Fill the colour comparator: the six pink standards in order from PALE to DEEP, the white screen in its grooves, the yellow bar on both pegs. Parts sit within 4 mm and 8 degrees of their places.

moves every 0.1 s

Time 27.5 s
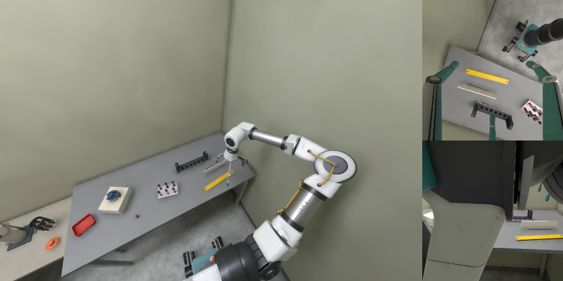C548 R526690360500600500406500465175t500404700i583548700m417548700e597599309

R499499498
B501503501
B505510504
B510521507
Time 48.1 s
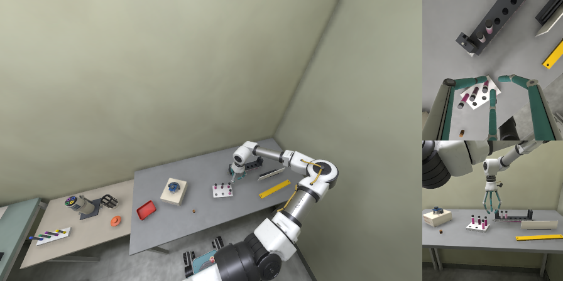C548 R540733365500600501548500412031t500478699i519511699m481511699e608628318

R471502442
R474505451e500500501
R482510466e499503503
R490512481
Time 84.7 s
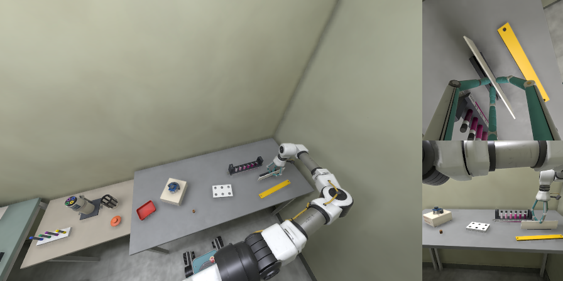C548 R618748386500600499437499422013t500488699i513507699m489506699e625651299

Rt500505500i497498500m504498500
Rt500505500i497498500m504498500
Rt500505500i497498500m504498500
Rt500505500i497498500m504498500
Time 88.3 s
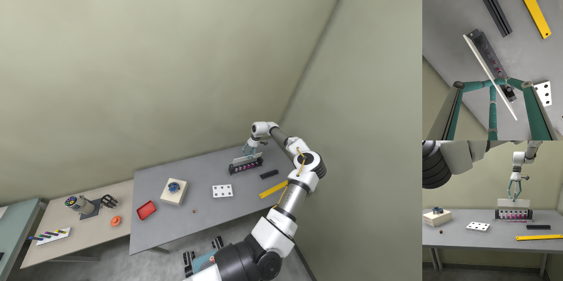C548 R569722408495600498431495427000t500497698i508505699m496503698e598624326

hold
R500498499
hold
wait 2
R500503501497500500500
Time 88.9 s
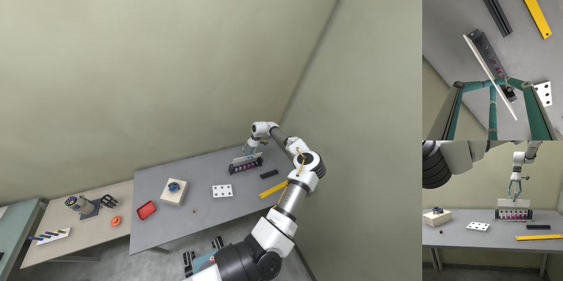C548 R570722408495600498431495427000t500497698i508505699m496503698e597624326

R499507504494500500500
R499509505494500500500
R498508503
R499509500
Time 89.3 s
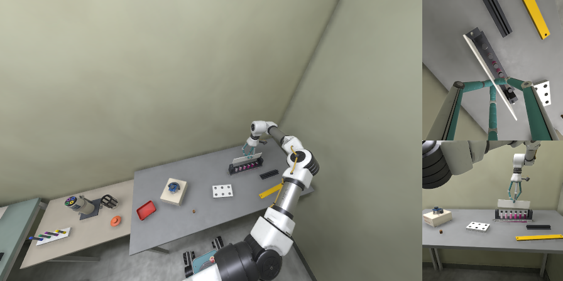C548 R570725409495600493431491428000t500497698i508505699m496503698e593626330

R500510498
R502510498
R503508500
R502507499
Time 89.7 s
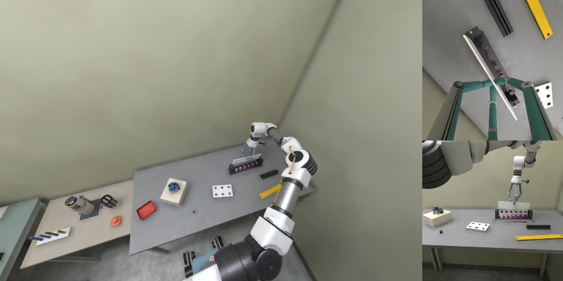C548 R570729410495600492431491428000t500497698i508505699m496503698e593628331

R501510498
R497516497501500497500
R495523497501500496500
R495527497501500495500
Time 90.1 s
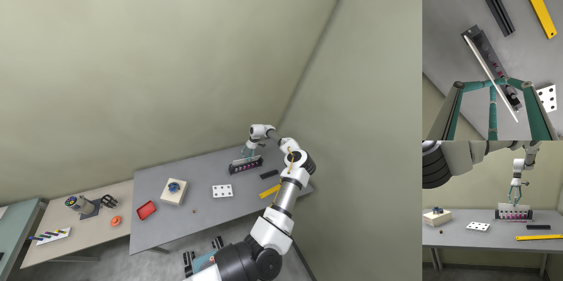C548 R570734410497600493431492428000t500497698i508505699m496503698e592629332

R496529497501500496500
R498526497
R498520498
R499511498
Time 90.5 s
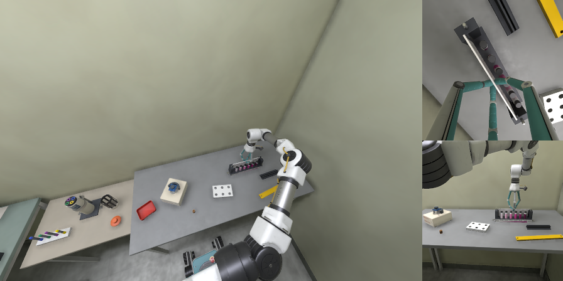C548 R570742409500600493431495428000t500497698i508505699m496503698e590631334

hold
R499500498
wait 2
R499499498t500514494i481489491m518489491
Rt500504498i490494496m508495496
Rt500493501i500499500m496501500
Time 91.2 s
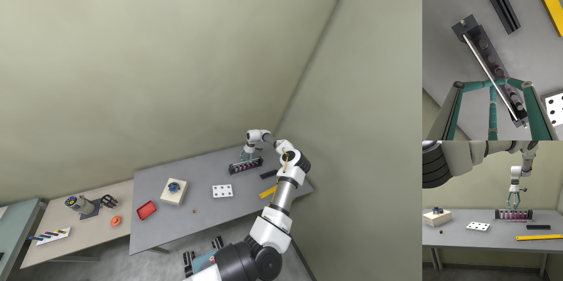C548 R569744409500600494431495428000t500497698i508505699m496503698e590632335

Rt500489501i504502501m492504501
R500493499i504503501e502505500
R501485497500499500500t500494501i504503501
R508475490500496500500t500499500i501501500
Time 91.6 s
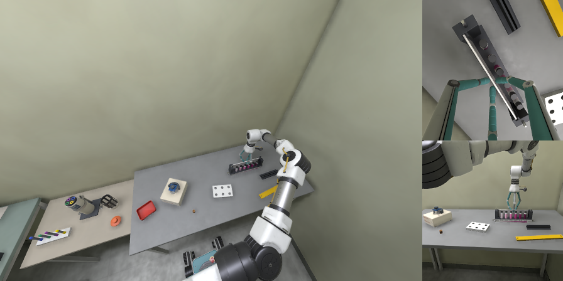C548 R569743409500600494431495428016t500485699i513507700m488507699e591632334

R517469481501491500500
R528474470501484501500t500501500
R536485461501479501500
R539496457501476501500
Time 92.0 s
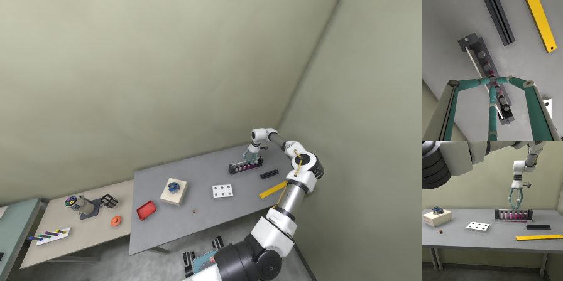C548 R577735402500600495442496419016t500486699i513508699m488507699e601628326

R538502458501474500500
R536504460501473500500e543522461
R534504462501473500500e541527460
R533504464501474500500
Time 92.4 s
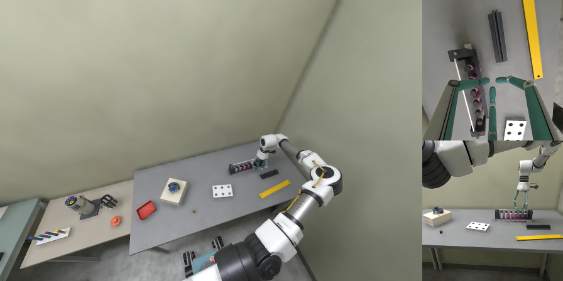C548 R587736392501600496464497407016t500486699i513508699m488507699e615633312

R532504465500475500500e538546457
R526503470500479500500e530548465
R519503476500482500500e521536472
R514502482500486500500e511513482
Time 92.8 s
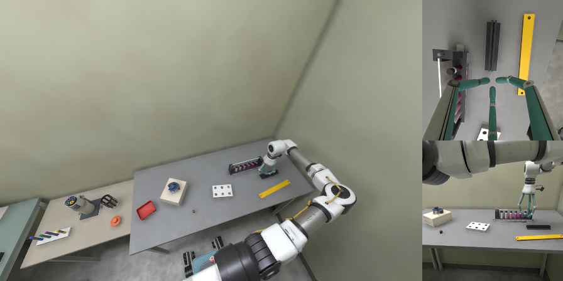C548 R598738381501600498491498400016t500486699i513508699m488507699e625647300

R512501483500487500500e505490487
R515501480500486500500e503475485
R522502474501482500500
R531503467501479501500
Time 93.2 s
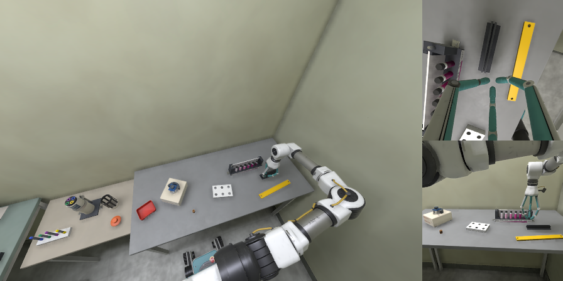C548 R602739376501600498507498400016t500486699i513508699m488507699e626640294

R538504461501476501500
R541508457501476501500
R541516458501478501500
R534521463501482501500
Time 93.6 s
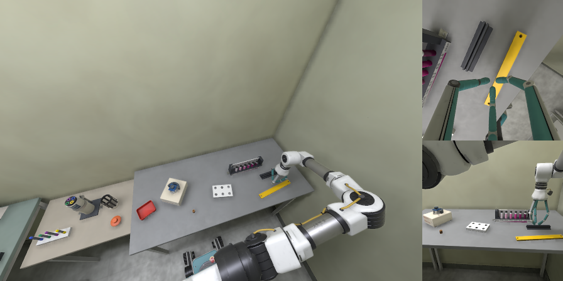C548 R615742364500600499532499405016t500486699i513508699m488507699e627627285

R523523475501488500500
R511520486
hold
R500506498
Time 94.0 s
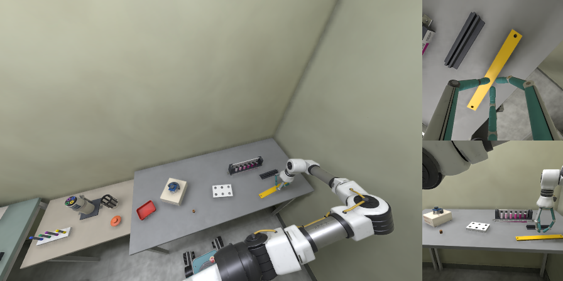C548 R620749358500600500542500409016t500486699i513508699m488507699e627627282

hold
hold
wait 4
R499498500
hold
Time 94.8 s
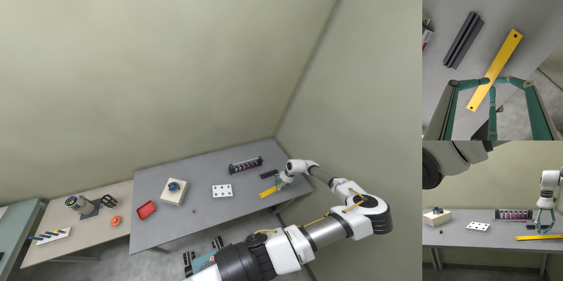C548 R620749358500600500542500409016t500486699i513508699m488507699e627627282

hold
R499499499
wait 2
R499501498t500495500i504502500m496502500
R500505497t500490500i509505500m491505500
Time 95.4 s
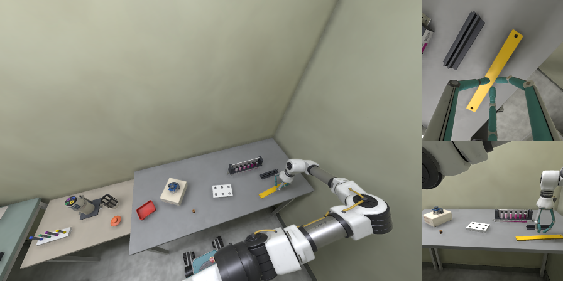C548 R620749358500600500542500409016t500486699i513508699m488507699e627627283

R500510497t500485500i513507500m487508500
R500514497t500484500i514508500m485509500
R500516498t500483500i515508500m485509500
R499518498t500488500i511506500m489506500
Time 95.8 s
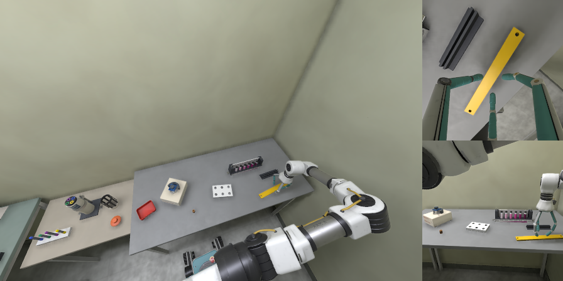C548 R621753358500600500542500409058t500464700i530517700m470518700e628629284

R499517499
R499516499
R500512499i501501500
R499509498
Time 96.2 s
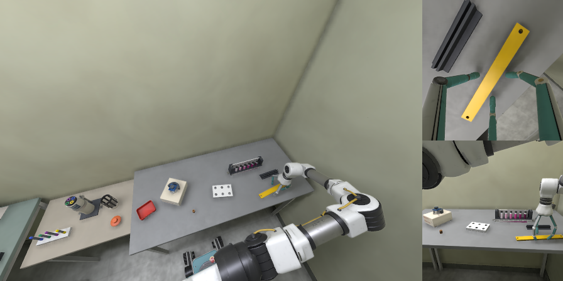C548 R620759358500600500542500409071t500458700i536521699m464521700e628632285

hold
R499501499
hold
hold
hold
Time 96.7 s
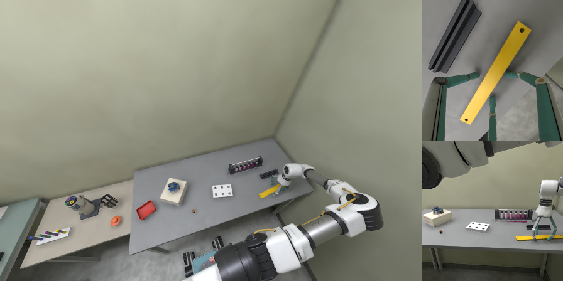C548 R621760358500600500542500409071t500458700i537521699m464521700e628633286

Rt500513500i489493500m511494500
Rt500510501
Rt500510501
Rt500510501
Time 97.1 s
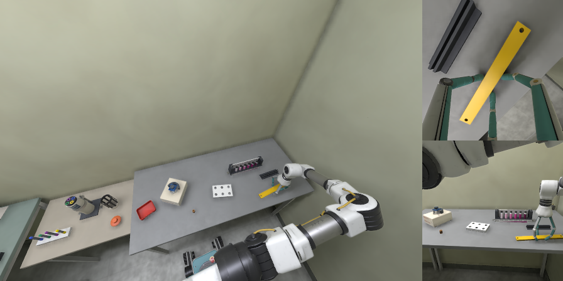C548 R621760358500600500542500409048t500469701i526515700m474515700e628633286

Rt500511500
Rt500512499i498499500
Rt500512498i497497499m501497499
Ri496494499m501494499
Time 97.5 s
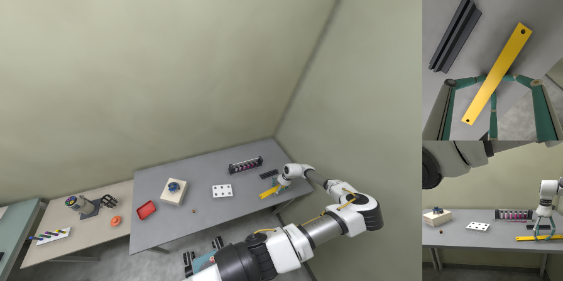C548 R621760358500600500542500409046t500475701i526518700m474518700e628633286

Ri495490498m502490498
Ri495487498m503487498
Ri495484497m503485498
hold
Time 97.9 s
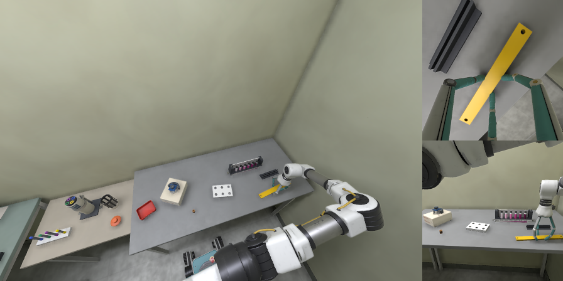C548 R621760358500600500542500409044t500473702i525515700m474514699e628633286

hold
R499494499
R498488499
R494477503500501500500
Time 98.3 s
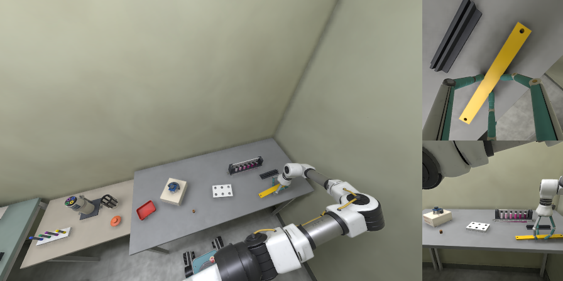C548 R620759358500600500542500409044t500471702i525513699m474512699e628632285

R488468509
R475463521500502500500
R463464532501503500500
R453467540501504501500
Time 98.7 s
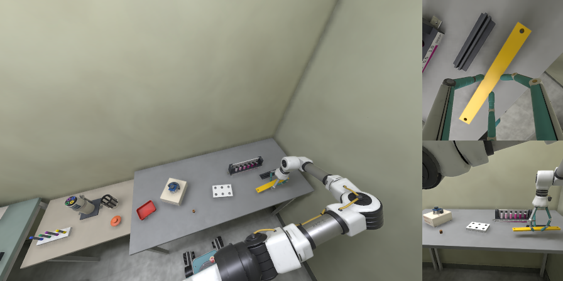C548 R613748365500600501540501408044t500471702i525513699m474512699e627631286

R449470544501504501500
R448471545502504501500e501557526
R447471545502505501500
R449471545502505501500
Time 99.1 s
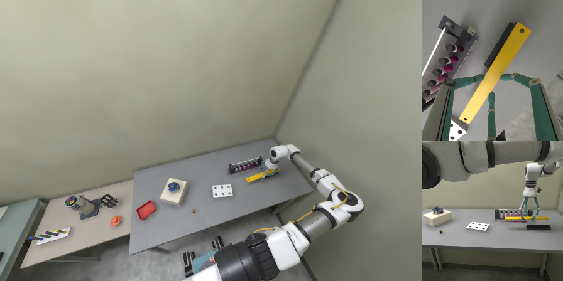C548 R596740380499600502536502407044t500471702i525513699m474512699e628646294

R449471545502506501500
R450471545502506500500
R448471545502505500500
R447473543502504499500
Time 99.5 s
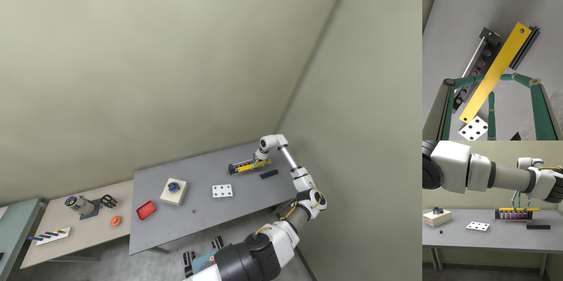C548 R581731394498600504530504405044t500470702i525513699m474512699e618676308

R451478539e457516548
R465489527e471504532
R480500515501501500500
R492507505
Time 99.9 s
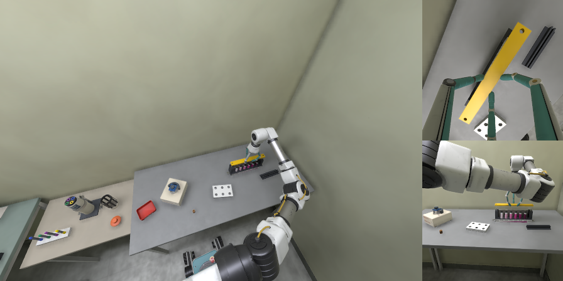C548 R571729403499600505529505404044t500470702i525513699m474512699e608680321

R498508501
hold
hold
hold
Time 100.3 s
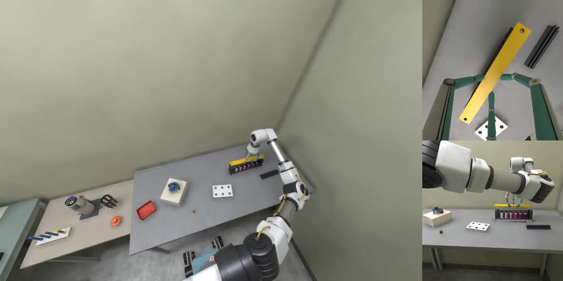C548 R571731403498600505528505404044t500470702i525513699m474512699e607681321

hold
R499498498
hold
hold
R499498497
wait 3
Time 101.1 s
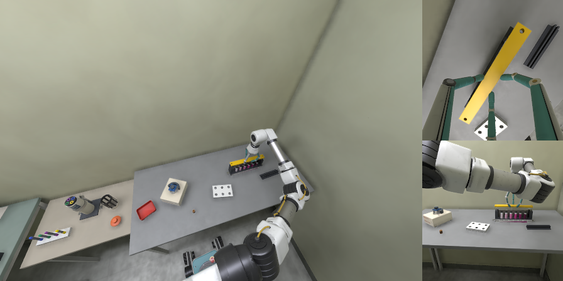C548 R570731403498600505528505404044t500470702i525513699m474512699e608681321

hold
R501502499500499500500
R502505499500498500500
R502509499
R501510498500498500500
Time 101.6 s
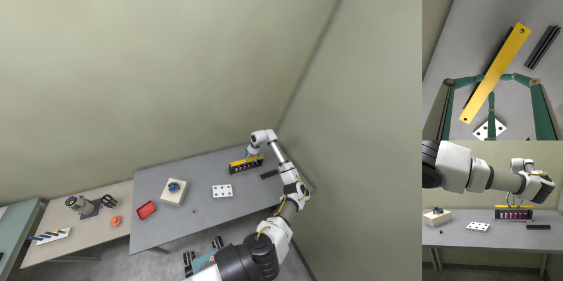C548 R571733403498600505530505405044t500470702i525513699m474512699e608681320

R500510498
R500510498
R499510498
R499509499
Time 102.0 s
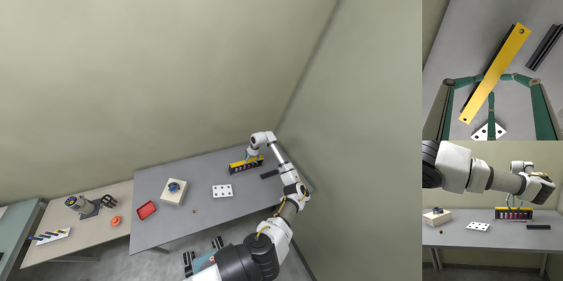C548 R571737403498600505531505405044t500470702i525512699m474511699e608682319

R499506499
hold
hold
hold
hold
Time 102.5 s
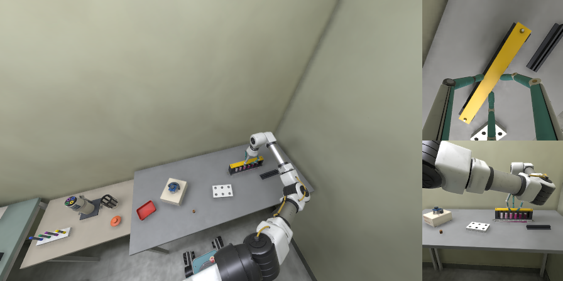C548 R571738403498600505531505405044t500470702i525512699m474511699e608683319

R499499498t500507498i500501500m501502500
R499500498t500499500i500500501m500500501
Ri501500500m499500500
R500498498t500498500i501499499m498499499
